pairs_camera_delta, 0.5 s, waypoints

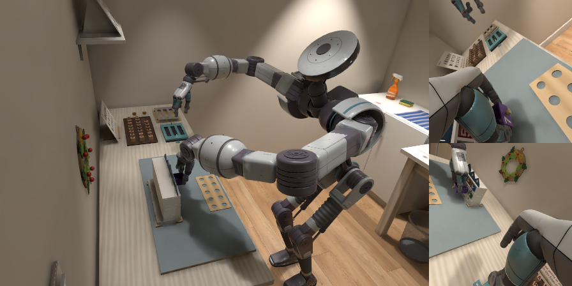R -188 -175 1671, -10 89 45, -59 31 -74, 36, tips 22 19 153, 21 97 155, 9 55 93. L -147 153 1355, -21 87 45, 33 49 -80, 27, tips 21 -25 153, 22 -89 155, 9 -56 79. Base. Camera 909, 5 -86 -51

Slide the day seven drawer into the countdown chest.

R: position x=+0 y=+0 z=-1 grip=-1 thumb thumb_x=+0 thumb_y=+0 thumb_z=+0 index index_x=+0 index_y=+0 index_z=+0 middle middle_x=+0 middle_y=-1 middle_z=-1 | L: position x=-9 y=+2 z=-4 rotation rx=-2.4 ry=-3.0 rz=+5.0 grip=-16 thumb thumb_x=+1 thumb_y=-13 thumb_z=-2 index index_x=+1 index_y=+13 index_z=-3 middle middle_x=+0 middle_y=+0 middle_z=+0 | base forward=+0 left=+0 turn_left=+0.0
